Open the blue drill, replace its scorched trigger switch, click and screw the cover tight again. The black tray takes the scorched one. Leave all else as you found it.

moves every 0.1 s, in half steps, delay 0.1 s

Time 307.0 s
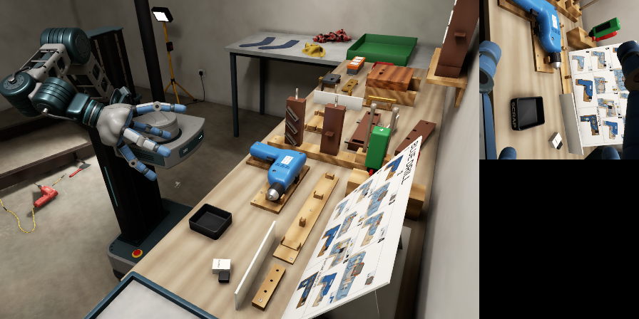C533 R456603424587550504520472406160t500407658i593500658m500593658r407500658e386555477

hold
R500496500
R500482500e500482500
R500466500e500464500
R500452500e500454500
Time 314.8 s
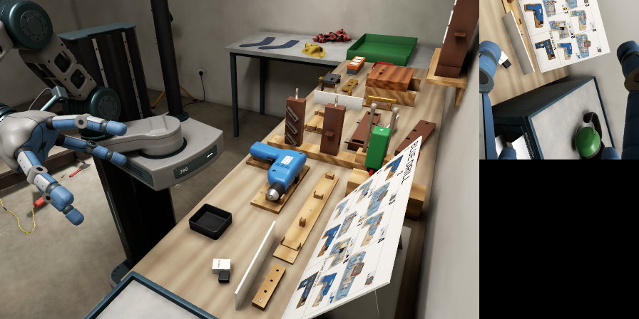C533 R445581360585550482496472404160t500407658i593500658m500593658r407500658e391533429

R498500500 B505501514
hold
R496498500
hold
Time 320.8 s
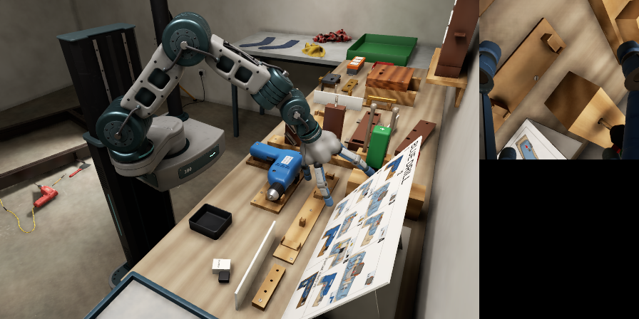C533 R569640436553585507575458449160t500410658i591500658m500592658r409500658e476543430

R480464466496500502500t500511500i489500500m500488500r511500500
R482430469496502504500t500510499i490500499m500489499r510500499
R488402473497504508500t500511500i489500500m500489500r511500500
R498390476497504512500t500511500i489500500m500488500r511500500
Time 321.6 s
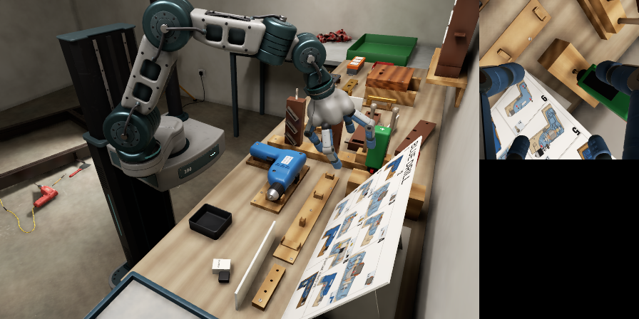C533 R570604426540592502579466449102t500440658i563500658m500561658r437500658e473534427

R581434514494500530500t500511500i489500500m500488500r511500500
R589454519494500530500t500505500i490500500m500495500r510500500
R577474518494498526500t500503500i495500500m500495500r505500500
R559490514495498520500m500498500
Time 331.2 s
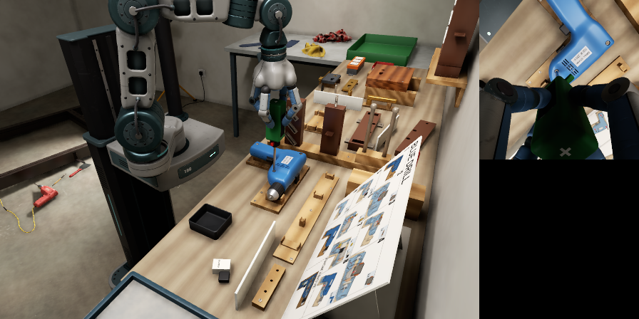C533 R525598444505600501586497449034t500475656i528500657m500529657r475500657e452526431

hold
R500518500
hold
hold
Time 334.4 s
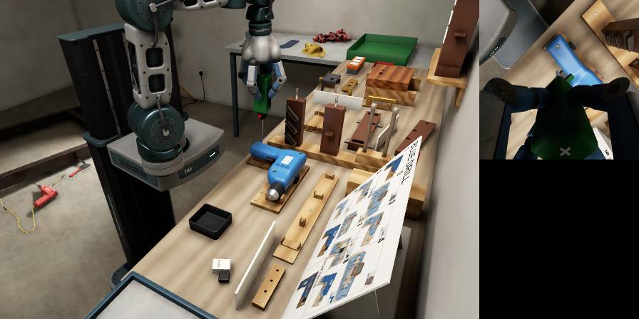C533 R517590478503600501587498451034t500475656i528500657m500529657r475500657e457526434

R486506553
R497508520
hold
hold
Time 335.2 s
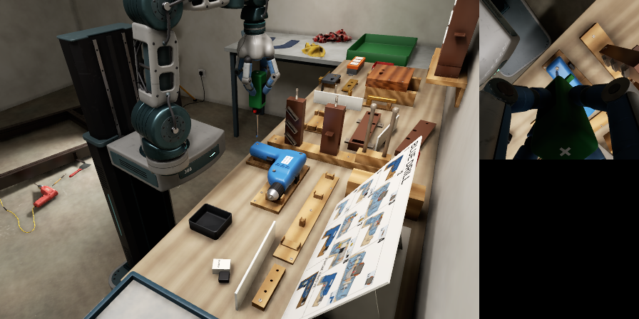C533 R515593484503600501587498451034t500475656i528500657m500529657r475500657e459526436

R496524498
R498526498500500498500
R500528500
R500528500
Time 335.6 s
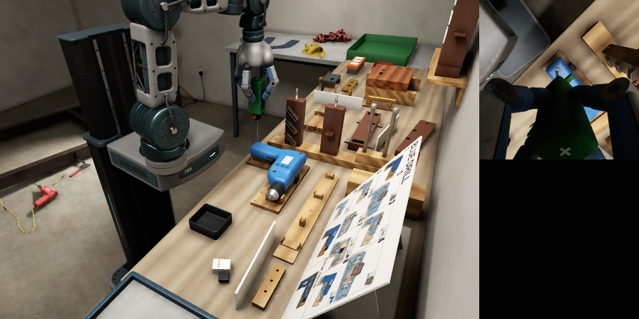C533 R515598484504600501587497451034t500475656i528500657m500529657r475500657e458526436

R500522500
R500524500
R500520500
R500518498
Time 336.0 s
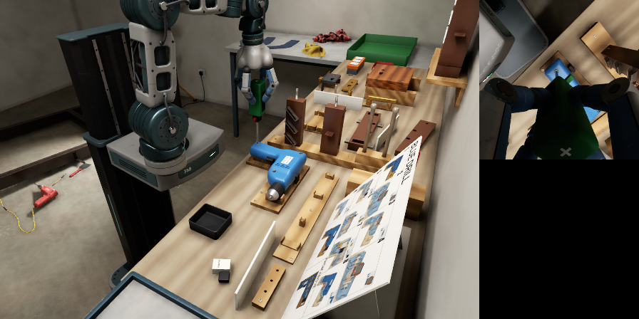C533 R515599484505600502587497450034t500476656i528500657m500529657r475500656e458526436

R500516498
hold
hold
hold
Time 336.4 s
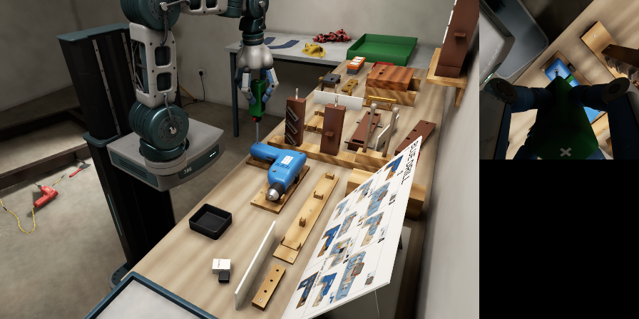C533 R515599484505600502586497450034t500476656i528500657m500529657r475500656e458526436

hold
hold
hold
hold
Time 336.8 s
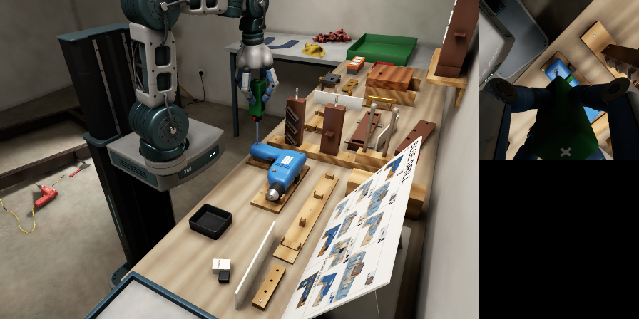C533 R515598484505600502586497450034t500476656i528500657m500529657r475500656e458526436

hold
R500518498
R498516498
hold
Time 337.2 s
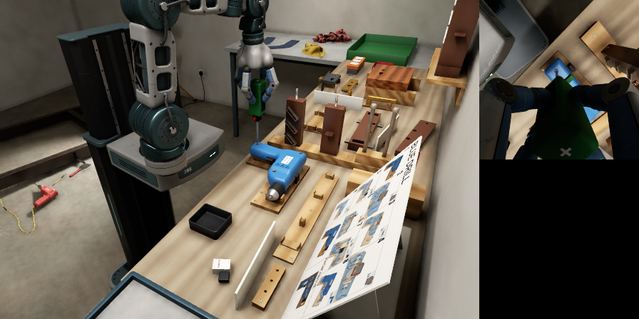C533 R515598484505600502586497450034t500476656i528500657m500529657r475500656e458526436

hold
hold
R500518500
hold
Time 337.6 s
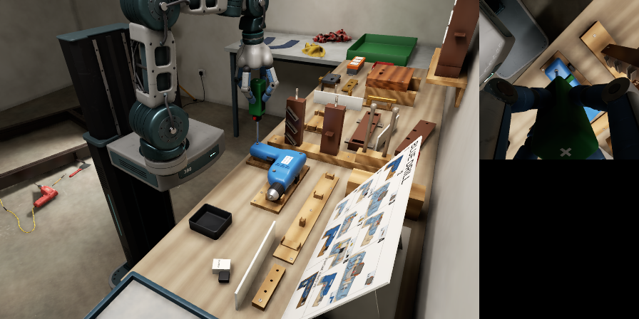C533 R515598484505600502586497449034t500476656i528500657m500529657r475500656e458526436

hold
R498518498
hold
R500516498
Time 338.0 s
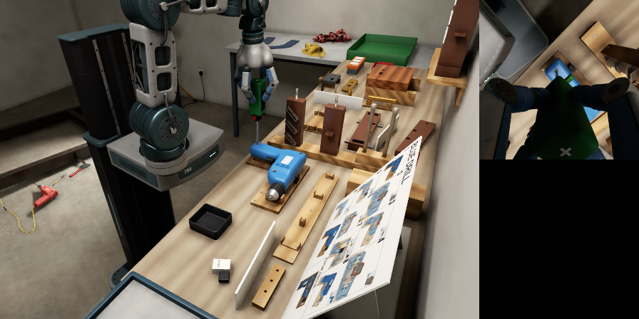C533 R515598484505600502586497450034t500476656i528500657m500529657r475500656e458526435

hold
hold
hold
hold
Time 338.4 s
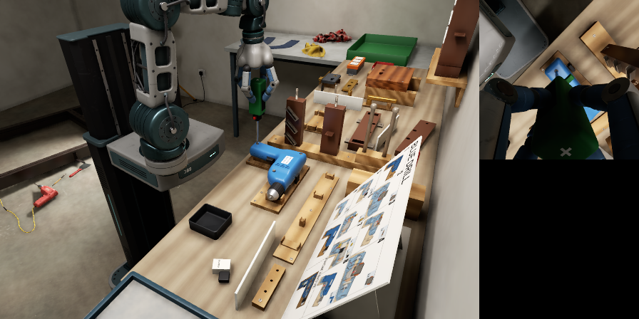C533 R515598484505600502586497450034t500476656i528500657m500529657r475500656e458526436

hold
hold
hold
hold
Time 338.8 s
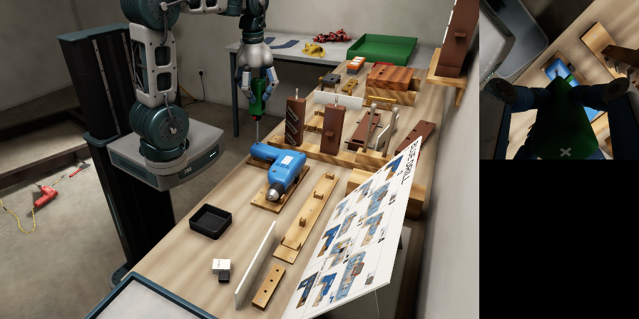C533 R515598484505600502587497451034t500476656i528500657m500529657r475500656e458526435

hold
R500516500
hold
hold
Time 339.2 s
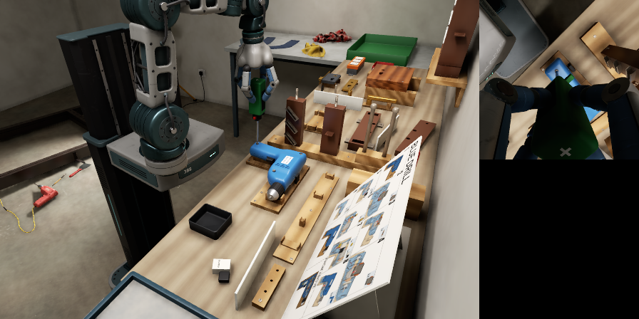C533 R515598484505600502587497451034t500476656i528500657m500529657r475500657e458526436

R498518498
hold
R500516498
hold
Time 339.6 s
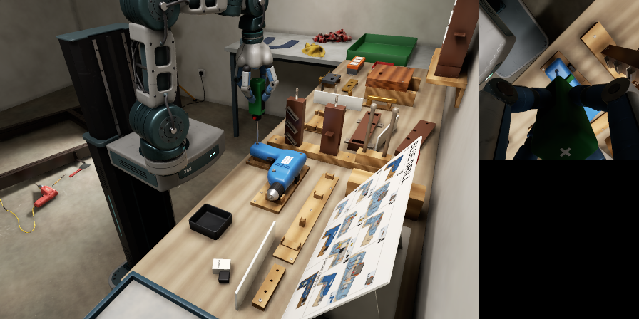C533 R515598484505600502587497451034t500476656i528500657m500529657r475500657e458526435

hold
R500518498
hold
hold
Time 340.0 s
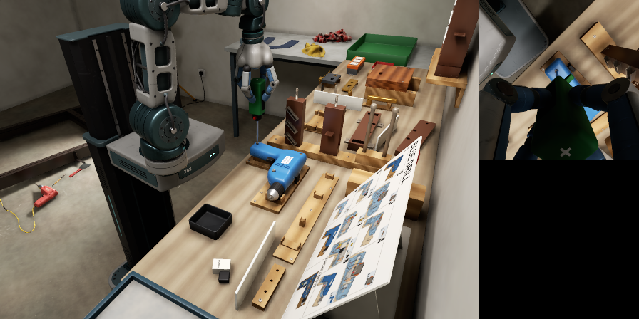C533 R515598484505600502587497451034t500476656i528500657m500529657r475500657e458526435

hold
R500500500
R500484500
R500470500
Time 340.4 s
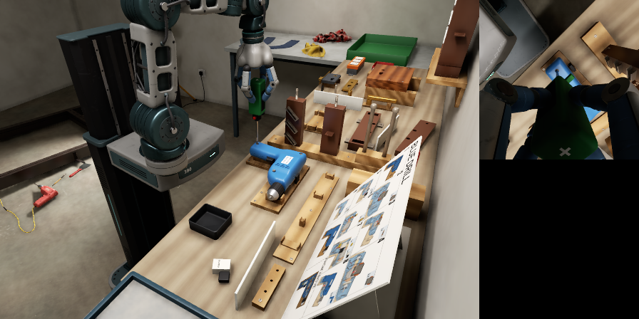C533 R515597484504600501587497451034t500476656i528500657m500529657r475500657e458526435

R500464498
R504470496498500500500
R519478491
R556484472
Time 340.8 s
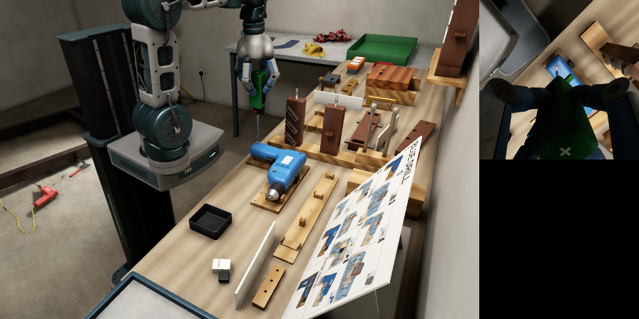C533 R516591483504600501587497451034t500476656i528500657m500529657r475500657e460526436

R594490449
R617496436
R617502436
R600506445
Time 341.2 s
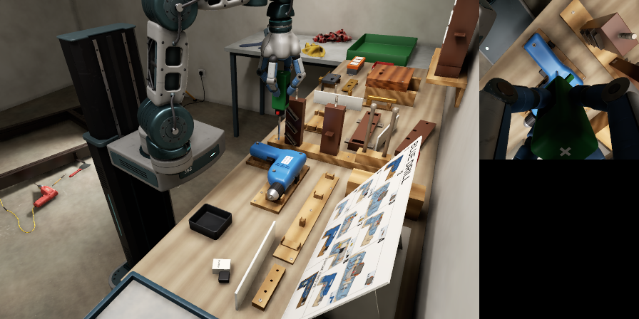C533 R538589472503600501587497451034t500476656i528500657m500529657r475500657e471528439

R577510460
R542510477
R515510493
hold
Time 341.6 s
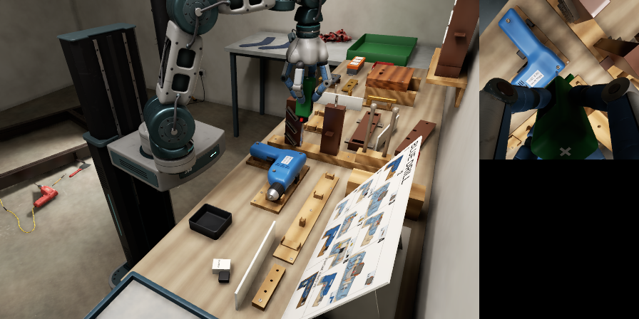C533 R548591466503600501587497451034t500476656i528500657m500529657r475500657e478529440

R498502502500502500500
hold
hold
hold
R500502500500500498500
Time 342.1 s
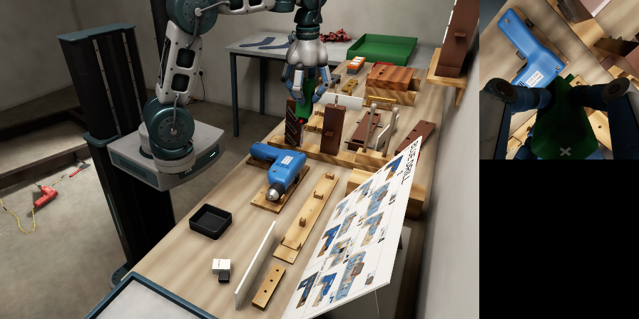C533 R548592466504600500587497450034t500476656i528500657m500529657r475500657e478529440

R500510500
R498520500500500498500
R500526502
R498526500
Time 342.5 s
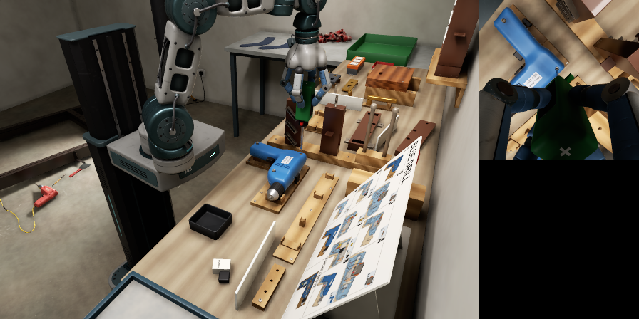C533 R548596466505600500587496450034t500476656i528500657m500529657r475500657e478529440

R500526500
R500524500
R498522500500500500500
hold
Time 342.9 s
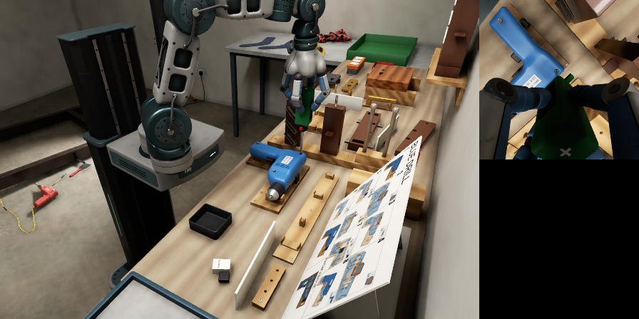C533 R548599466506600501586495450034t500476656i528500657m500529657r475500656e477529440

R500520498
hold
hold
hold
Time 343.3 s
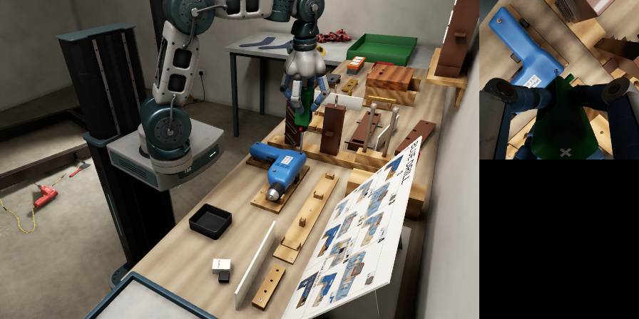C533 R548599466506600501586495449034t500476656i528500657m500529657r475500657e477529440

R502518500
R500518500
hold
hold
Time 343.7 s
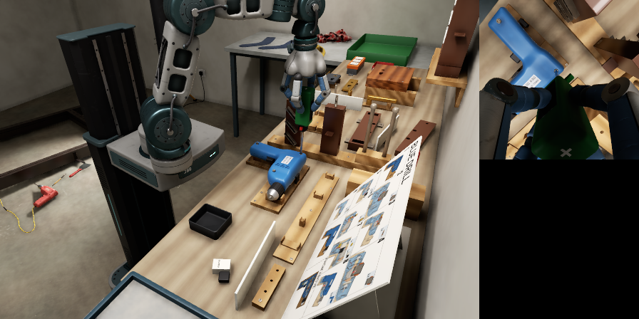C533 R548599466506600501586495449034t500476656i528500657m500529657r475500656e477529440

R500518500
hold
hold
hold
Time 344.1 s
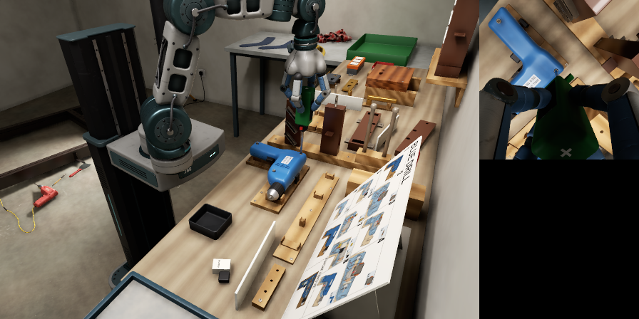C533 R548598466506600501586495449034t500476656i528500657m500529657r475500656e477529440

hold
hold
hold
R498518500
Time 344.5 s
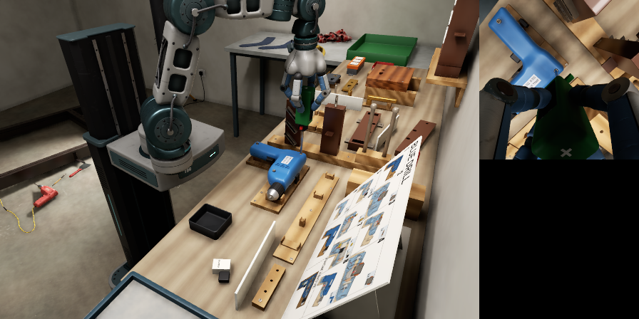C533 R548598466506600501586495449034t500476656i528500657m500529657r475500656e477529440

hold
hold
hold
R500518500
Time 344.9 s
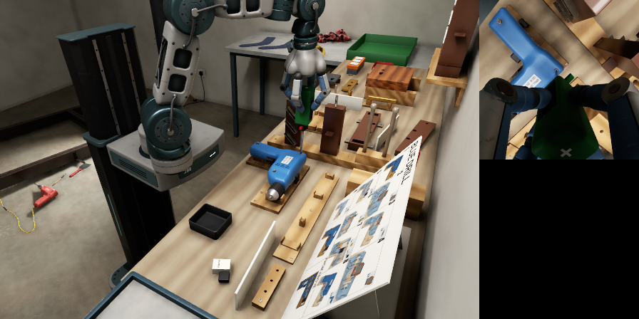C533 R548598466506600501586495449034t500476656i528500657m500529657r475500656e477529440

hold
hold
hold
hold
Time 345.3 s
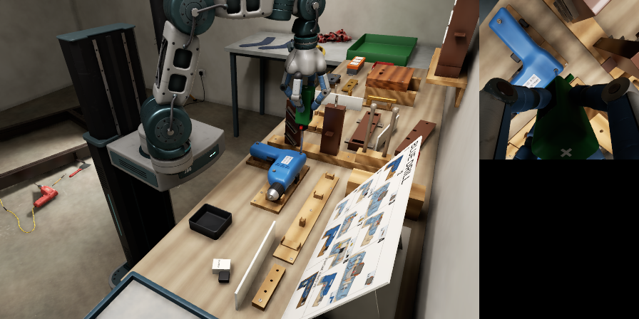C533 R548598466506600501586495449034t500476656i528500657m500529657r475500656e477529440

hold
R500518500
hold
hold
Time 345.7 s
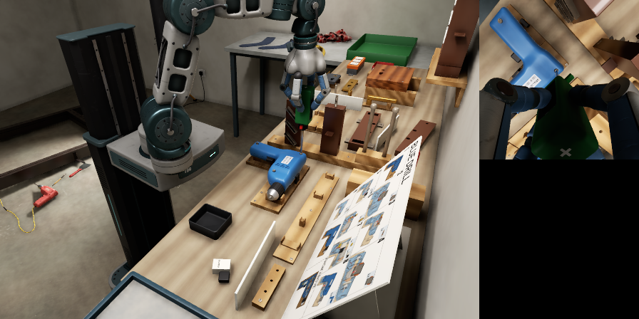C533 R548598466506600501586495450034t500476656i528500657m500529657r475500657e477529440

hold
hold
hold
hold
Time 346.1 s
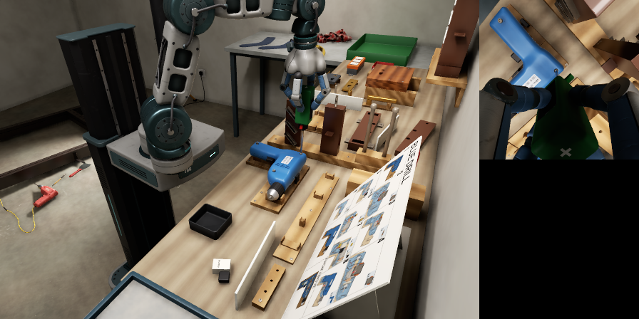C533 R548598466506600501587495450034t500476656i528500657m500529657r475500657e477529440

hold
hold
R500520500
hold
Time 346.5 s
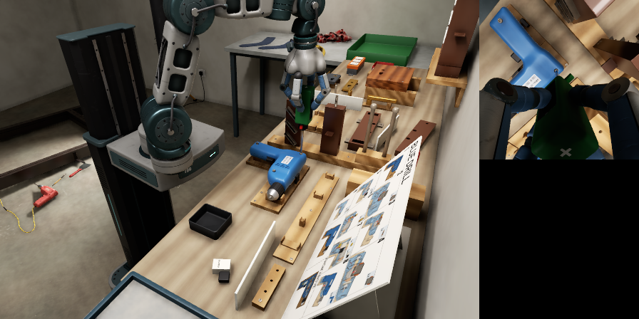C533 R548598466506600501587495450034t500476656i528500657m500529657r475500656e477529440

R500518498
hold
hold
hold
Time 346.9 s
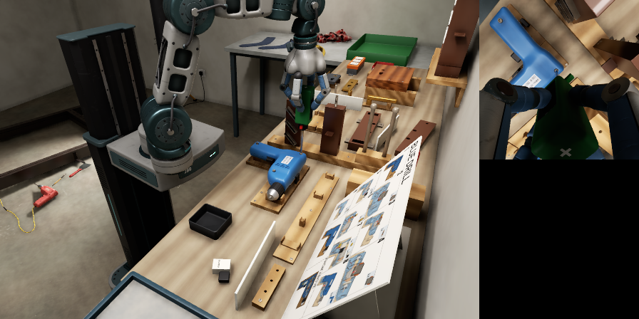C533 R548598466506600501587495450034t500476656i528500657m500529657r475500657e477529440

hold
R500520500
hold
hold
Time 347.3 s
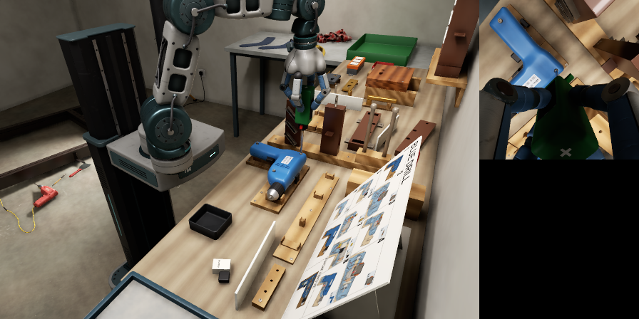C533 R548598466506600501587495450034t500476656i528500657m500529657r475500656e477529440

hold
hold
hold
R500502498
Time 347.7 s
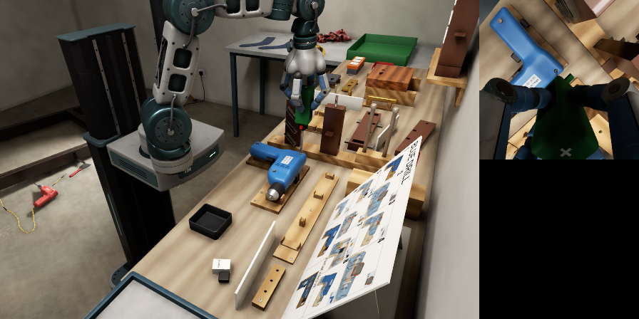C533 R548598466506600501587495450034t500476656i528500657m500529657r475500656e477529440

R500484498
R502470500
R500464500500498500500
R502472498500492500500
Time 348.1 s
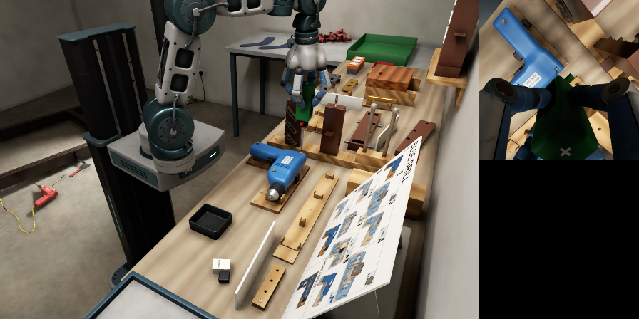C533 R548593466505600501587496451034t500476656i528500657m500529657r475500657e477529440

R506480494498482502500
R521486482498460500500
R537490467496440498500
R552494452496428498500
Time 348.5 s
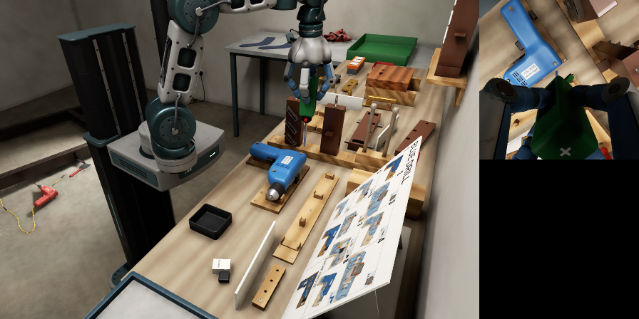C533 R552590462505600501597495476034t500476656i528500657m500529657r475500657e481529440

R560496444496424498500
R567500437494424496500
R569500435494426496500
R571502435494426496500
